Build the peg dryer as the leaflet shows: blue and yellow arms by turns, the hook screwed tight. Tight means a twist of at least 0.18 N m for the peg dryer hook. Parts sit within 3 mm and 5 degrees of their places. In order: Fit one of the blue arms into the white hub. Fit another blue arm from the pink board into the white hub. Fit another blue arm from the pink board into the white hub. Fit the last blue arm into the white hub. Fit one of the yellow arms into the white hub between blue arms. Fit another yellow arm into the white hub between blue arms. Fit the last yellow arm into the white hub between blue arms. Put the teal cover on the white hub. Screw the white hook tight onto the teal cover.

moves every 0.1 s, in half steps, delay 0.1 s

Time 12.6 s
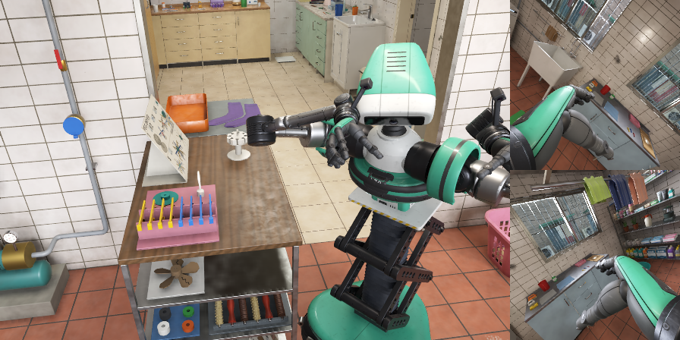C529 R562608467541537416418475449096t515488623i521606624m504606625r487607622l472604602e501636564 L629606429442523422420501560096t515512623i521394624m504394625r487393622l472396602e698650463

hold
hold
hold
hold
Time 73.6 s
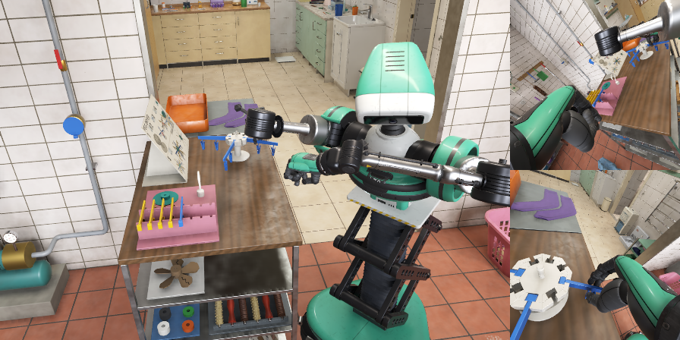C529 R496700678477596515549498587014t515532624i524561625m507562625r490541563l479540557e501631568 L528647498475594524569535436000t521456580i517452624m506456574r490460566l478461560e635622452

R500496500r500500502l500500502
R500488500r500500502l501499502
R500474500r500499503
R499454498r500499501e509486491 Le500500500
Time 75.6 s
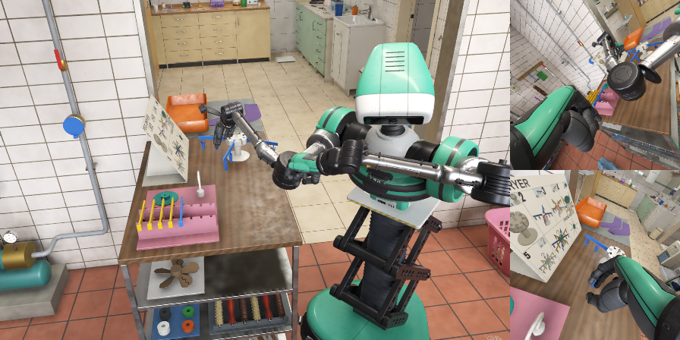C529 R456675618471596497485498599014t515532624i524561625m506561625r490540566l479539559e525660533 L528646498475594524569535436000t521456580i517452624m506456574r490460566l478461560e635622452

R476512426498438504500e518566502
R475512424498438501500e511568509
R475512424498438501500e504566519
R475512424497438502500e497566527
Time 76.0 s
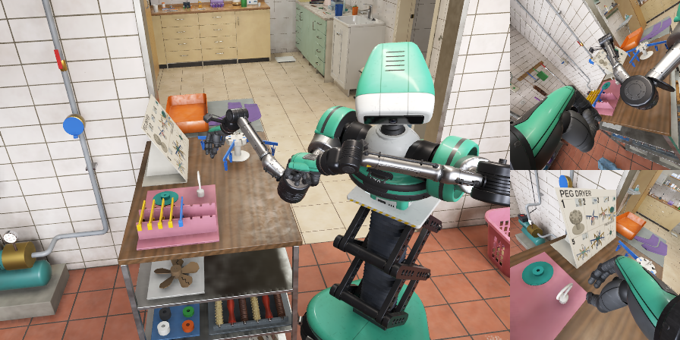C529 R451678602474595484445499584014t515532624i524561625m506561625r490540566l479539559e528673534 L528647498475594524569535436000t521456580i517452624m506456574r490460566l478461560e635622452

R476510426497438502500e490564534
R476512426496438501500e486562542
R474512425496438501500e483556549
R474512425496438501500e481550553
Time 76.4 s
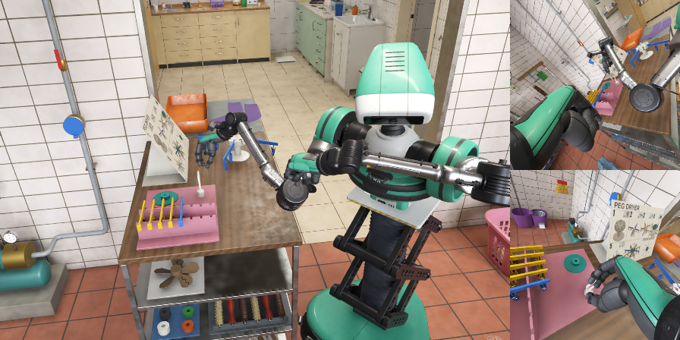C529 R447680586483595473415499553014t515532624i524561625m506561625r490540566l479539559e526686542 L528646498475594524569535436000t521456580i517452624m506456574r490460566l478461560e636622452

R474512425497438500500e478546555
R474512425497438500500e478528545
R472512424496440501500e480506524
R472512424496446501500e486490505
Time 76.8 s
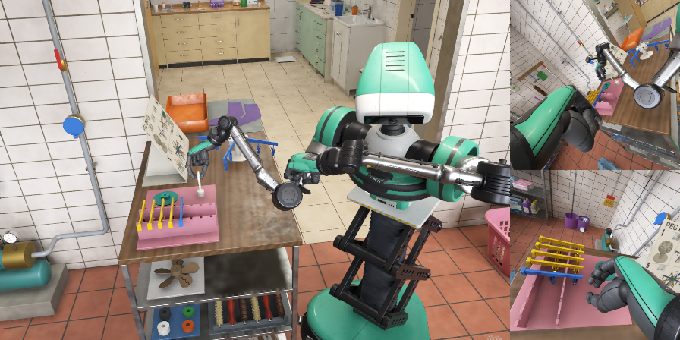C529 R442683570496595468401500513014t515532624i524561625m506561625r490540566l479539559e522692550 L528647498475594524569535436000t521456580i517452624m506456574r490460566l478461560e636622452

R470516423496454501500
R467522423496466501500
R465530424498478501500
R468532432498490501500e505512507
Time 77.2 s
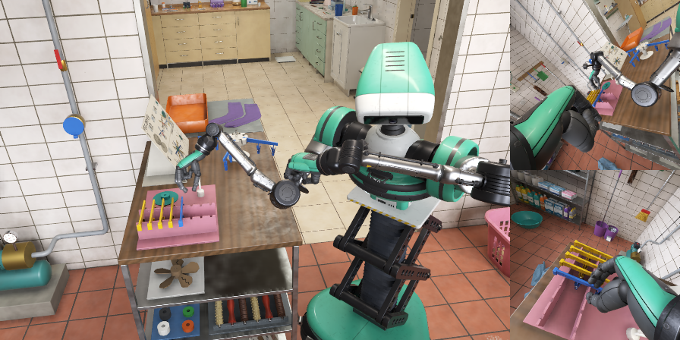C529 R436687554505594466401501487014t515532624i524561625m506561625r490540566l479539559e521690549 L528647498475594524569535436000t521456580i517452624m506456574r490460566l478461560e636622452

R471528442e504516509
R476520460
R484512474
R492504489
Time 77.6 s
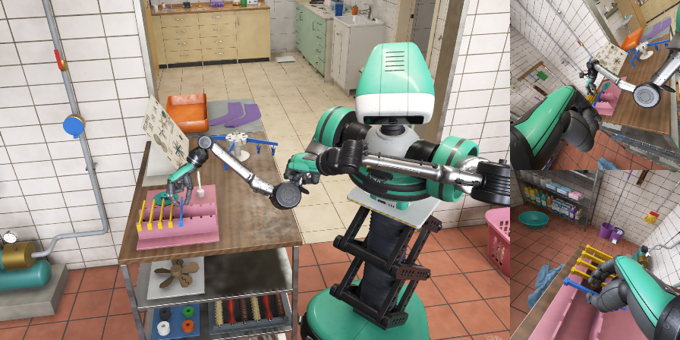C529 R432692544506594466401501486014t515532624i524561625m506561625r490540566l479539559e522692550 L528647498475594524569535436000t521456580i517452624m506456574r490460566l478461560e635622452

R498502497
hold
hold
hold
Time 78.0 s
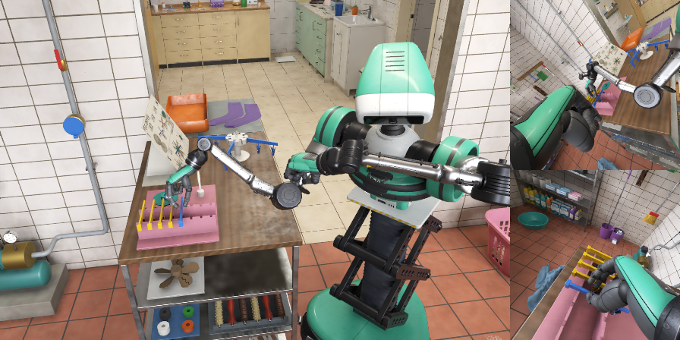C529 R431692544505594466401500486014t515532624i524561625m506561625r490540566l479539559e522692550 L528647498475594524569535436000t521456580i517452624m506456574r490460566l478461560e635622452

R500498503e504486482
R500496503e510462459
Re515440442
Re517430441
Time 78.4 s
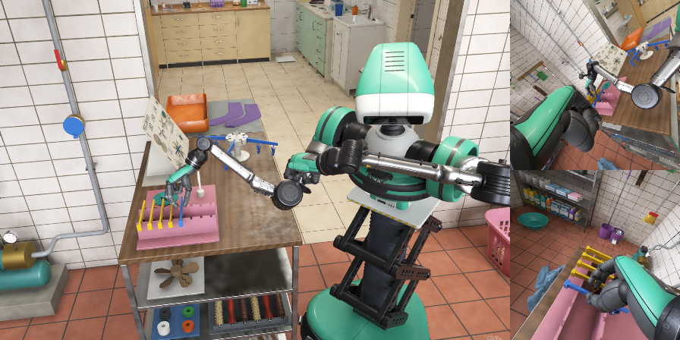C529 R431692544505594465401500486014t515532624i524561625m506561625r490540566l479539559e523685544 L528647498475594524569535436000t521456580i517452624m506456574r490460566l478461560e635622452

R500498500e516424447
Re513420453
Re514416461
R501498502e512418469
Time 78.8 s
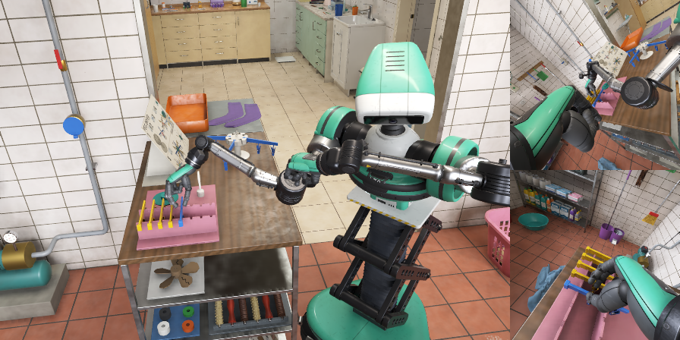C529 R431692544505594465401500486014t515532624i524561625m506561625r490540566l479539559e526669534 L528647498475594524569535436000t521456580i517452624m506456574r490460566l478461560e635622452

R500496503501502502500e510412476
R500498503e510410483
Re506428491
hold
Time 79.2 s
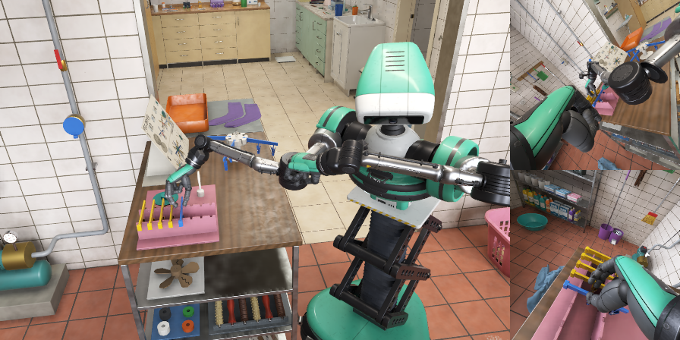C529 R431692544505594465401500486014t515532624i524561625m506561625r490540566l479539559e528652531 L528646498475594524569535436000t521456580i517452624m506456574r490460566l478461560e635622452

hold
hold
hold
R500520503
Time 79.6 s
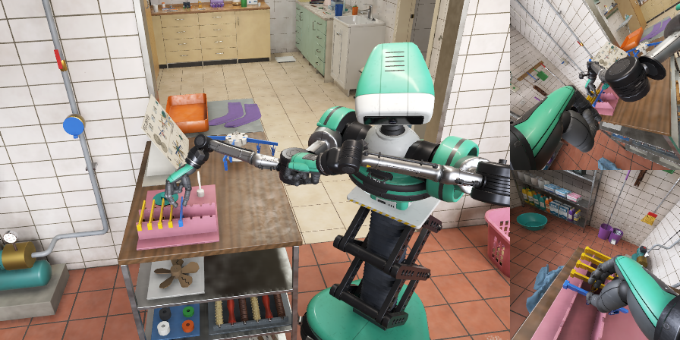C529 R431692544505594466401500486014t515532624i524561625m506561625r490540566l479539559e528651530 L528647498475594524569535436000t521456580i517452624m506456574r490460566l478461560e635622452

R499542506
R499550506
R498540501500502500500e500512500
R500524500
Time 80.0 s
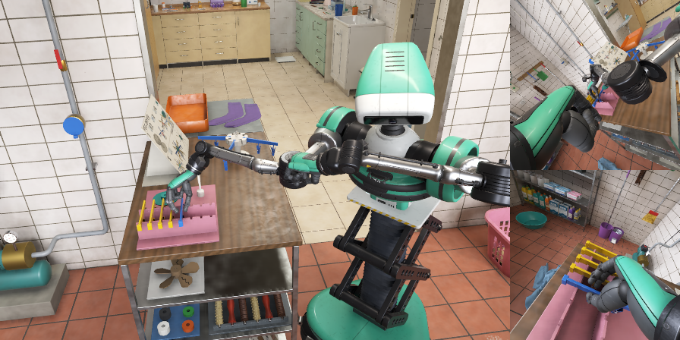C529 R431700545504594465401499487013t515532624i524561625m507559624r490540566l479539559e527655531 L528647498475594524569535436000t521456580i517452624m506456574r490460566l478461560e635622452

Rt500502500i500498500m500499501
Rt500505500i500496500m500496500
Ri500496500
Rt500504500i500495500m500496500
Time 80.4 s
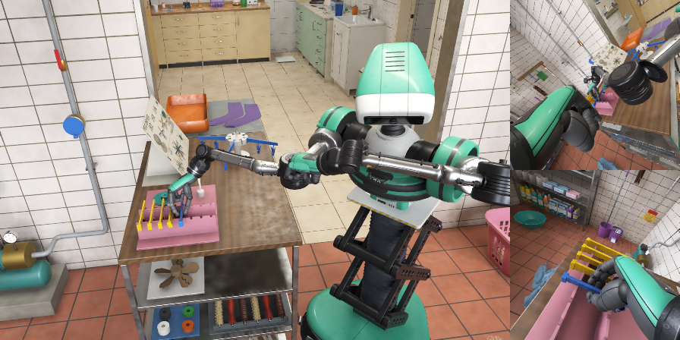C529 R431702545504594466401500487006t515536624i524558625m506556625r490540566l479539559e528655531 L528647498475594524569535436000t521456580i517452624m506456574r490460566l478461560e635622452

Rt500504500i500495500m500501501
Rt500499500i500495500
Rt500501500i500498500m500499500
Rt501505499i499498499m500496499r500500499
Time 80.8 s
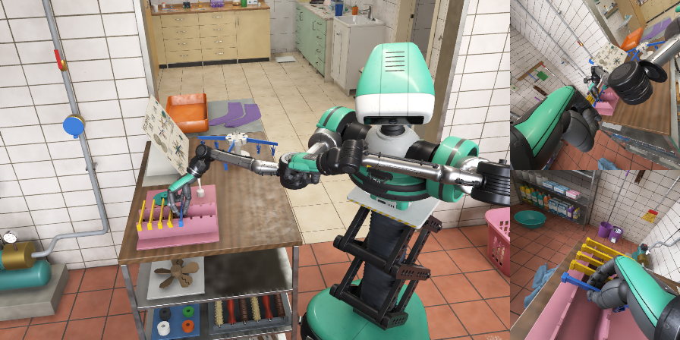C529 R431702545504594466401500487005t515536625i524555626m507556626r490540566l479539559e527655531 L528647498475594524569535436000t521456580i517452624m506456574r490460566l478461560e635622452

Rt501510497i499496498m499495498r500500497l500501498
Rt501512495i498495497m499494497l501500497
Rt501512496r500500497
Ri499494498m500494497r500500497l501500498
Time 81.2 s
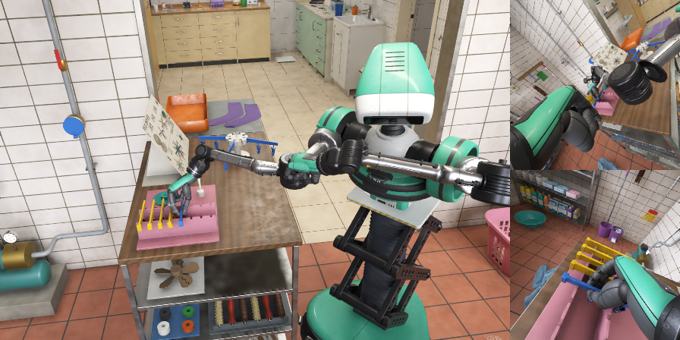C529 R431702545504594466401500487002t515538624i523555625m506555625r490540563l479539557e527655531 L528647498475594524569535436000t521456580i517452624m506456574r490460566l478461560e635622452

Rr500500497l500500498
Rr500500497l500500498
hold
Rr500501497l500501498
R500494500
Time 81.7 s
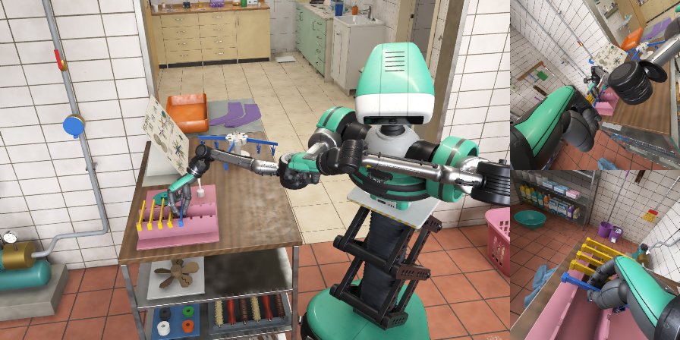C529 R431702545504594466401500487002t515538624i524555625m507555625r490540560l479539554e527655531 L528647498475594524569535436000t521456580i517452624m506456574r490460566l478461560e635622452

R500488500
R501472502r499501498l500501498
R501452502
R502430503e498482501
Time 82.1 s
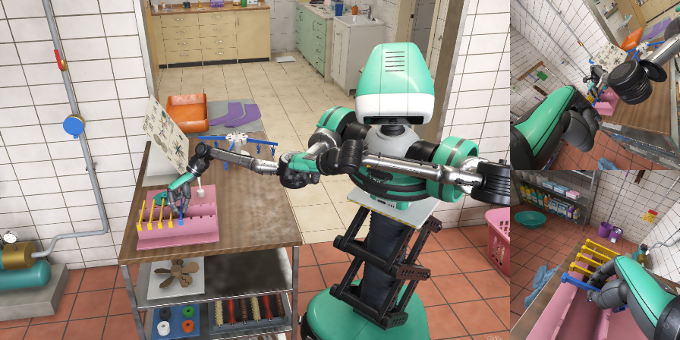C529 R431698545504594466401500487002t515538624i524554625m507555625r490541557l479541552e527653531 L528647498475594524569535436000t521456580i517452624m506456574r490460566l478461560e635622452

R502412506r500502499l500501499e493498505
R507408520e484516512
R511414536e474526519
R519428560e465532527
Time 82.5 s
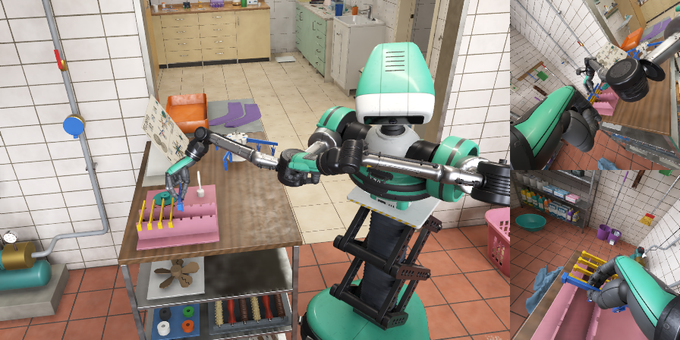C529 R432681547504594466401500487002t515538624i524554625m507555625r490543556l478542551e525655532 L528647498475594524569535436000t521456580i517452624m506456574r490460566l478461560e635622452

R524444581e455540537
R531460601499502498500e449548549
R533474614499506498500
R535482625500508500500
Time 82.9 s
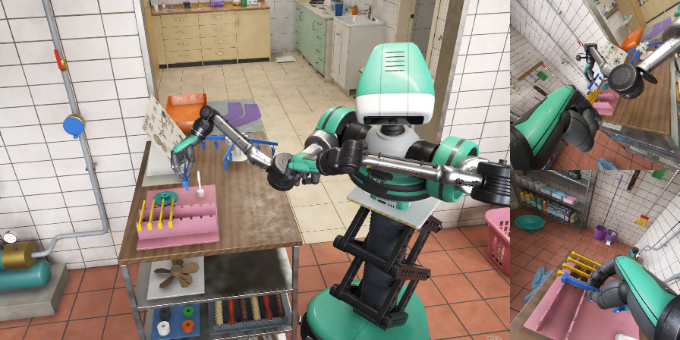C529 R437671564504594466401500489002t515538624i524554625m507555625r490543556l478542551e516663541 L528647498475594524569535436000t521456580i517452624m506456574r490460566l478461560e635622452

R540490631500510500500
R541496633500512500500
R540500634500512500500e455492557
R540498634500512500500e455480561
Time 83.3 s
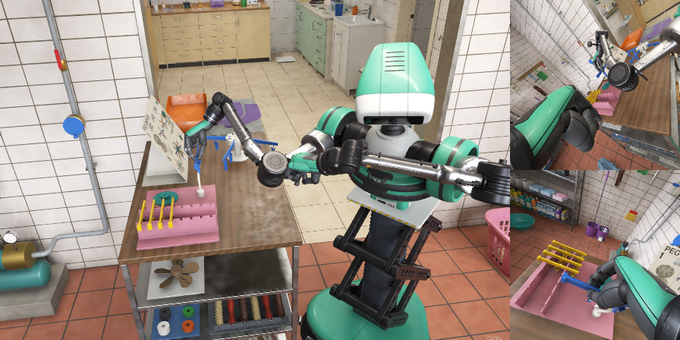C529 R444669590500594465400499496002t515538624i524554625m507555625r490543556l478542551e507662551 L528647498475594524569535436000t521456580i517452624m506456574r490460566l478461560e635622452

R540498634500512500500e459448559
R540496634500512500500e465416554
R541496633502512499500e472398560
R541496633502512499500e480390571
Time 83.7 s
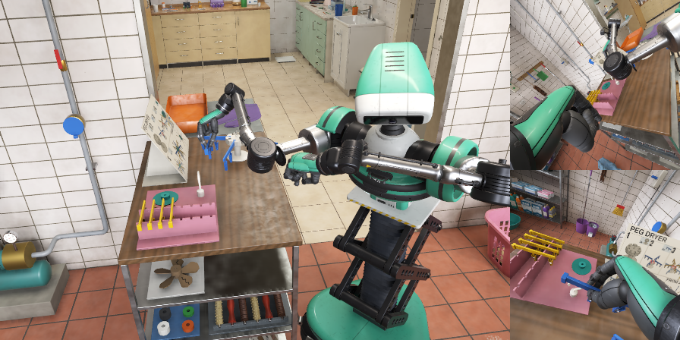C529 R452669617497594465400499505002t515538624i524554625m507555625r490543556l478542551e500647563 L528647498475594524569535436000t521456580i517452624m506456574r490460566l478461560e635622452

R541496633503512500500e487392585
R541498633503512500500e496400594 Le500500500
R542498635503512500500e502420602
R540496634503512500500e504444613
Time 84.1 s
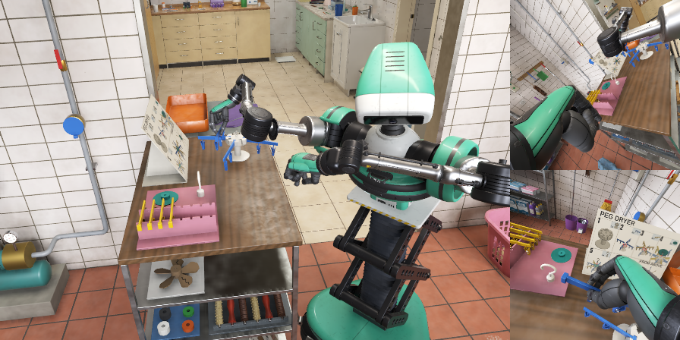C529 R460669644494594465401499513002t515538624i524554625m507555625r490543556l478542551e498628582 L528647498475594524569535436000t521456580i517452624m506456574r490460566l478461560e636622452

R540498634503514500500
R538500632503514500500
R539500630503512500500
R538506625502510499500
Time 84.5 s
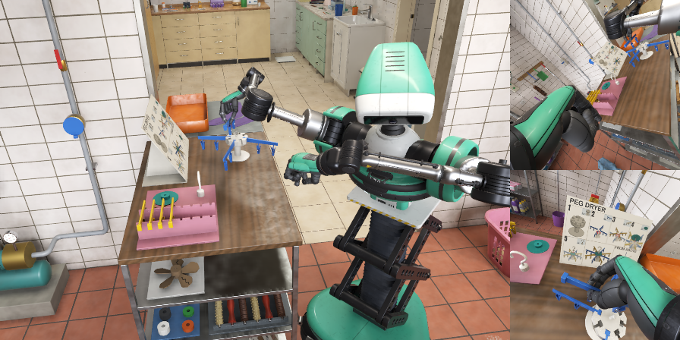C529 R468669671491594466402499521002t515538624i524554625m507555625r490543556l478542551e499626605 L528647498475594524569535436000t521456580i517452624m506456574r490460566l478461560e635622452

R535514618502508499500
R531526608503506500500
R526536597
R519546582501502502500
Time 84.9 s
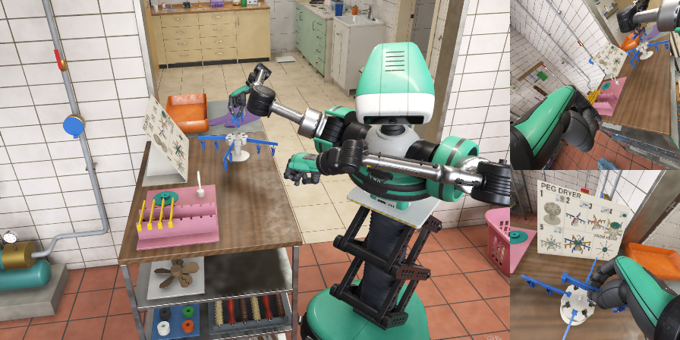C529 R475673694490594467403499526002t515538624i524554625m507555625r490543556l478542551e504633626 L528647498475594524569535436000t521456580i517452624m506456574r490460566l478461560e635622452

R516552567
R512556551
R507556534t500512496i499496498m499494497
R504552519
